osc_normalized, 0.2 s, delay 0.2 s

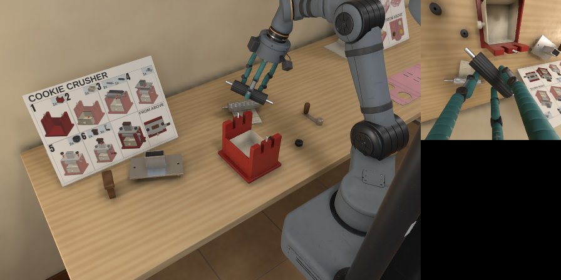R 586 -69 188, 18 28 -94, -64 76 11, 54. Base. Camera -187 591 872, 62 -40 -67, -55 -83 -1

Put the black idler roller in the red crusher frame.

[-0.136, 0.107, 0.050, 0.149, 0.106, -0.133, 0.32, 0.000, 0.000, 0.000]
